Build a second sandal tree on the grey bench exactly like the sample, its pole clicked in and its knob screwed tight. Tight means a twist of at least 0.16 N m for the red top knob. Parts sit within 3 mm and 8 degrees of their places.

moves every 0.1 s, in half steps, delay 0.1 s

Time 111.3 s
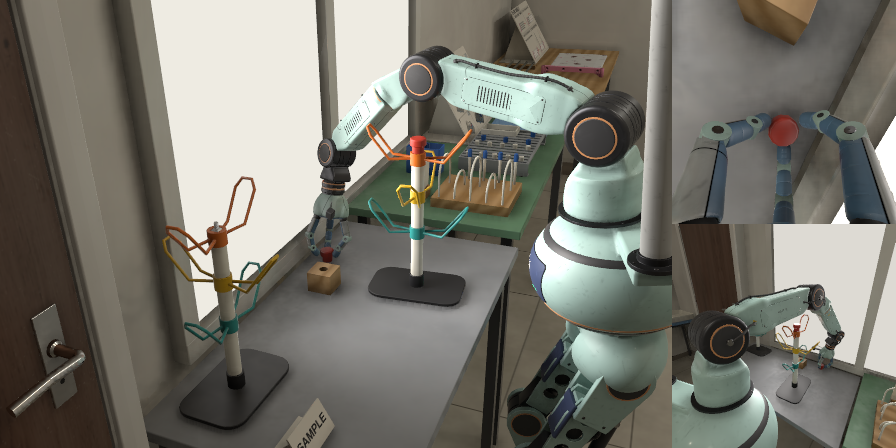C525 R487701638486597479415500553038t500474647i524514647m476514647e546584609

Rt500508497i490495496m510494496
Rt500516493i481489490m519489490
Rt500512495i487492493m514492493
R500496500i489493495
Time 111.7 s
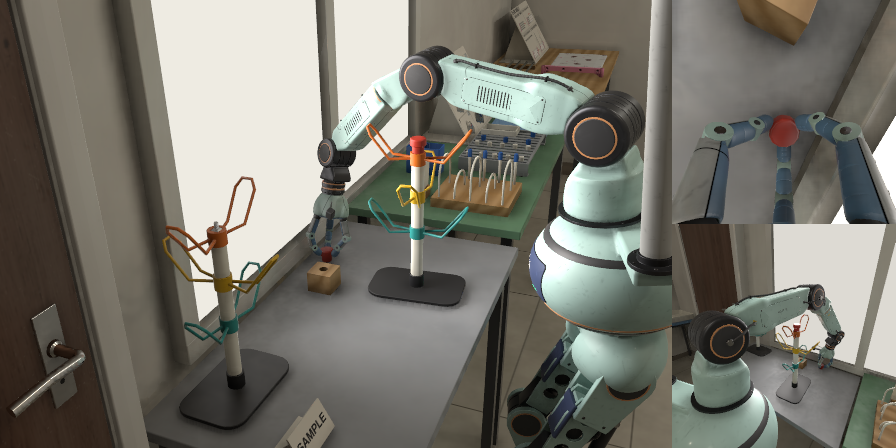C525 R487701638486597479415500553029t500478646i520511645m480512646e546584609

R500480500i488493495
R500464500i487492494m514491493
R500458500t500512495
R500466500
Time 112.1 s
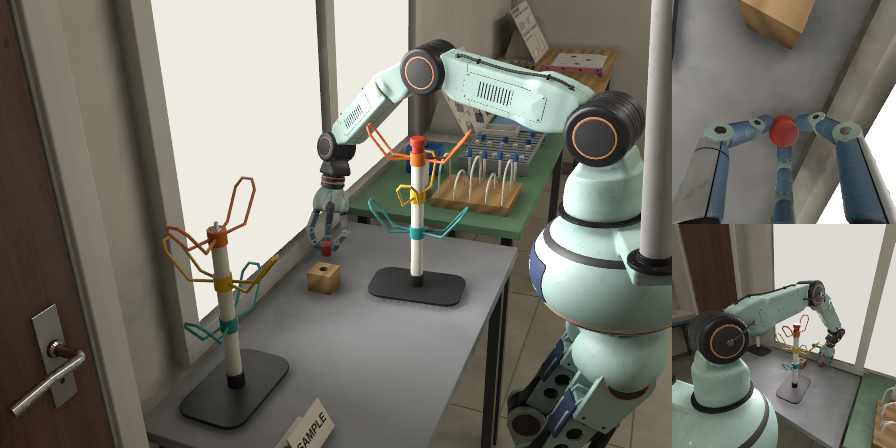C525 R487696638486597479415500553030t500478646i520511645m480512646e547581609

R500480500
Ri486492493m515490492
Ri486491493
Rt500513495m516490492
Ri485491493
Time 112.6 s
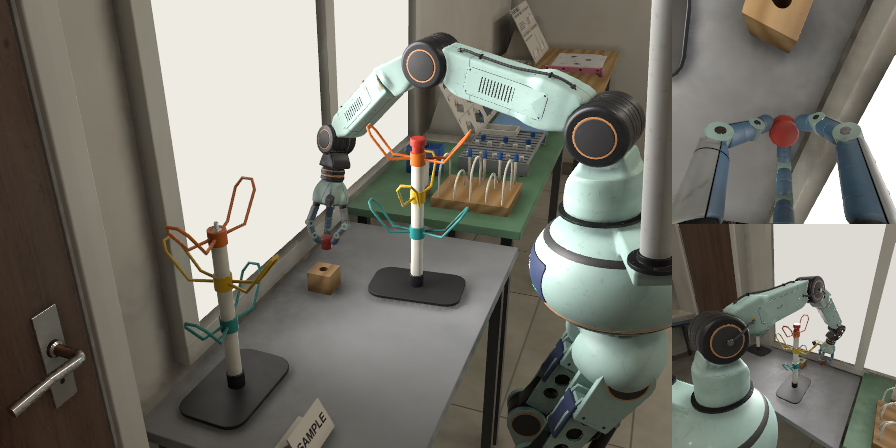C525 R487693638486597479415500553029t500478646i520511645m480512646e548577608

Rt500514494
R499496498
R500476493498502501500
R499452484
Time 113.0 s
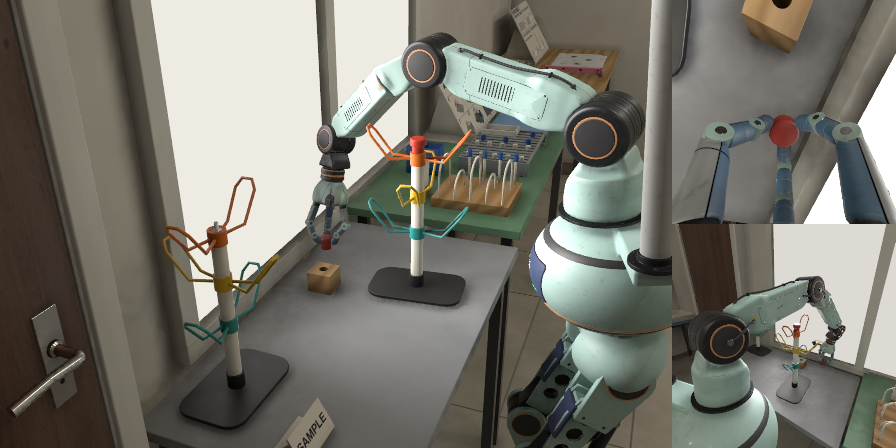C525 R487692638486597479415500553029t500478646i520511645m480512646e548577608

R499430472497504502500
R494414464496504500500
R489406455496504500500t500513494i486491493m515490492
R483404449497504499500
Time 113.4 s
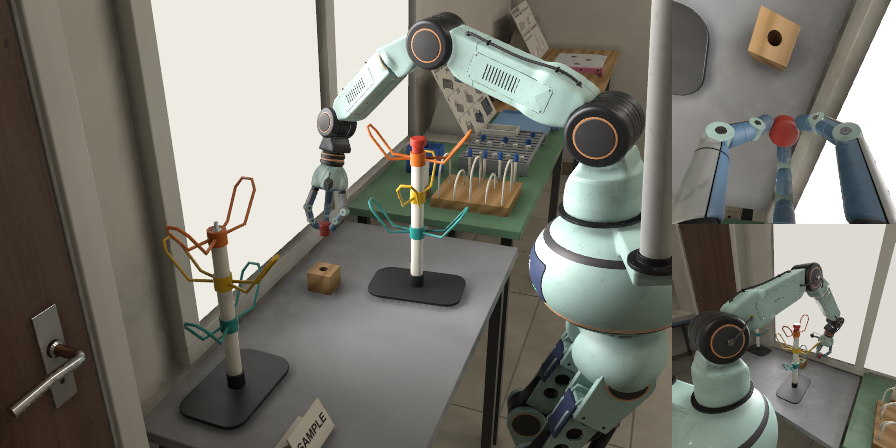C525 R486678632484596477417500555029t500478646i520511645m480512646e550564604

R479408447497504499500
R475412445497504499500
R471414442497506499500
R470418436m516489491
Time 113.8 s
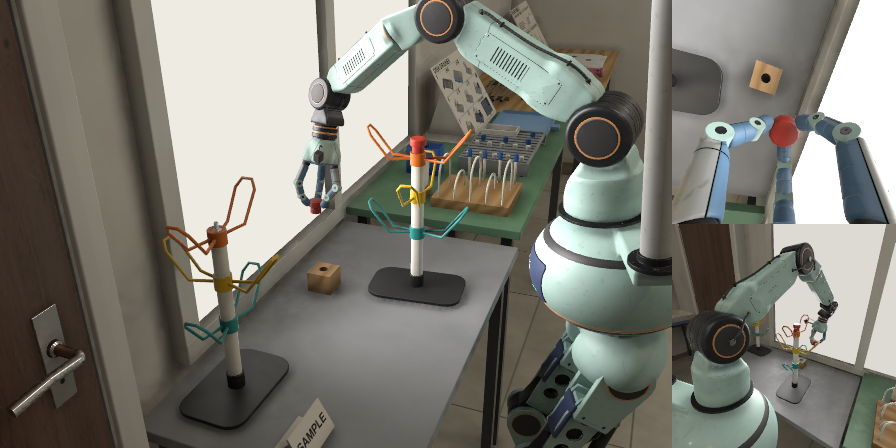C525 R482658621483596476419500558029t500478646i520511645m480512646e553550595

R468418433499504498500
R468422433499504498500
R467422431499504498500
R464424430499504498500
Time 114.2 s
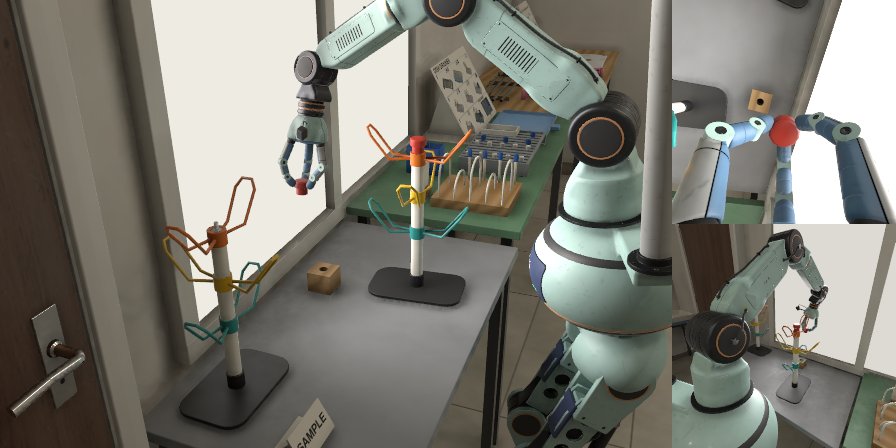C525 R475640606483596477421501561029t500478646i520511645m480512646e555541585

R466426429500504500500
R465426428500506500500
R465430425
R465432425500504500500
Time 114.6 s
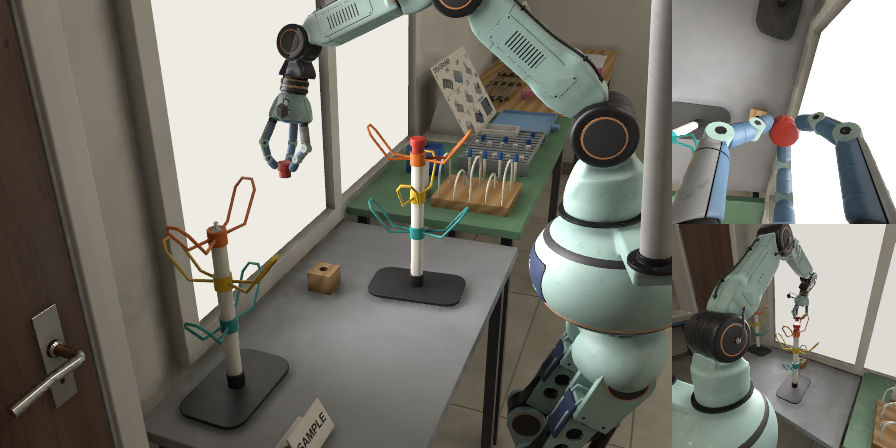C525 R468623591483596478423501564029t500478646i520511645m480512646e556537576

R464432423500506500500
R465432421500506500500
R466436418500506500500
R467440417500504500500
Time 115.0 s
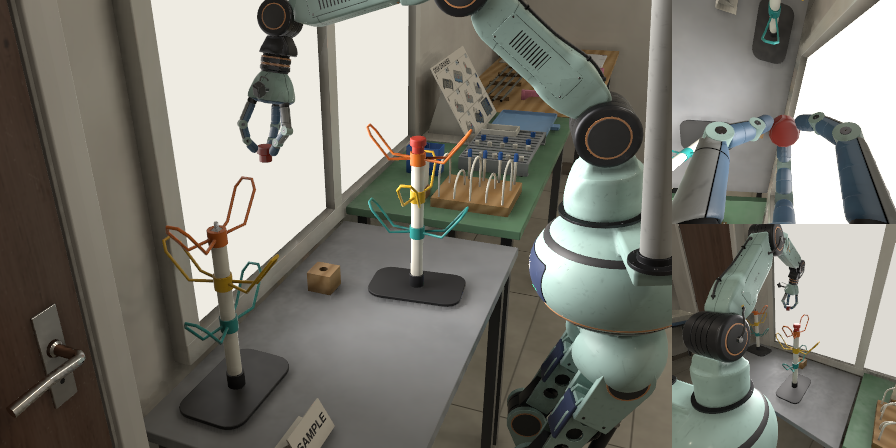C525 R460608574482596479426501567029t500478646i520511645m480512646e555535568

R468444414501504502500
R469446411501506502500
R470454406501508502500
R473466404501508502500
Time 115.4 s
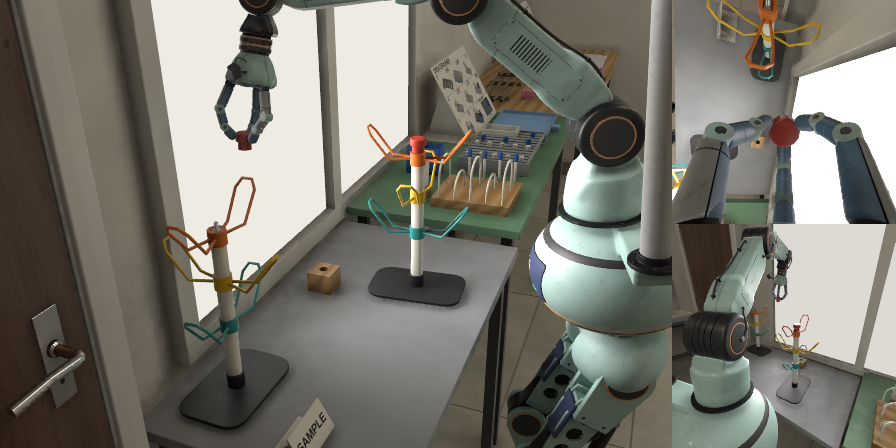C525 R453595555481596481429500570029t500478646i520511645m480512646e551538560

R476482400500506500500
R477502399499506498500
R480526399501508497500
R485546403501508497500
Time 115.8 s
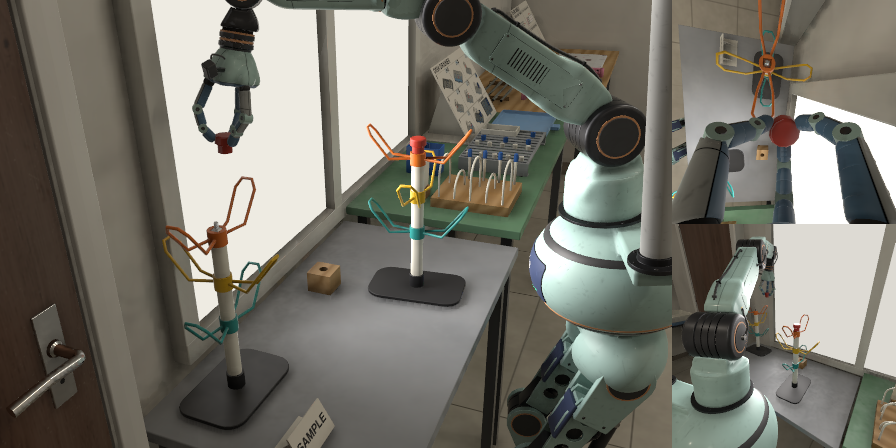C525 R447591533480597483433500574029t500478646i520511645m480512646e545546550

R490560419500508496500t500514493i486490493
R492566434499508494500
R493558455500504496500
R497544472500502496500t500515493i485489492m517488490
